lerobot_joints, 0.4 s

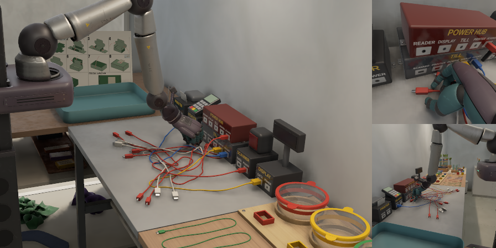R joints -4 71 -3 99 14 -32 37, 609 9 15, 26 31 -91, 77 -64 0, 12, tips 15 28 124, 15 65 125, 6 44 74, -10 41 66, -21 39 60. Torso joints 810. Base. Camera -226 -1654 799, 41 84 -36, 91 -42 4
{"j1.pos": -3.8, "j2.pos": 70.6, "j3.pos": -3.4, "j4.pos": 98.5, "j5.pos": 13.7, "j6.pos": -32.0, "j7.pos": 37.5, "grip.pos": 12, "thumb_x.pos": 15.2, "thumb_y.pos": 27.8, "thumb_z.pos": 124.2, "index_x.pos": 15.4, "index_y.pos": 65.4, "index_z.pos": 125.3, "middle_x.pos": 6.2, "middle_y.pos": 43.7, "middle_z.pos": 74.1, "ring_x.pos": -10.1, "ring_y.pos": 40.6, "ring_z.pos": 65.5, "little_x.pos": -21.5, "little_y.pos": 39.1, "little_z.pos": 59.5, "t1.pos": 810.2, "forward.pos": 0.0, "left.pos": 0.0, "turn_left.pos": 0.0}

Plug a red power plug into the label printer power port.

{"j1.pos": -0.6, "j2.pos": 70.6, "j3.pos": -1.8, "j4.pos": 97.6, "j5.pos": 5.3, "j6.pos": -31.4, "j7.pos": 36.9, "grip.pos": 12, "thumb_x.pos": 15.0, "thumb_y.pos": 28.0, "thumb_z.pos": 124.2, "index_x.pos": 15.2, "index_y.pos": 65.1, "index_z.pos": 125.2, "middle_x.pos": 5.7, "middle_y.pos": 43.0, "middle_z.pos": 73.7, "ring_x.pos": -10.1, "ring_y.pos": 40.7, "ring_z.pos": 64.8, "little_x.pos": -21.2, "little_y.pos": 39.1, "little_z.pos": 59.5, "t1.pos": 810.2, "forward.pos": 0.0, "left.pos": 0.0, "turn_left.pos": 0.0}
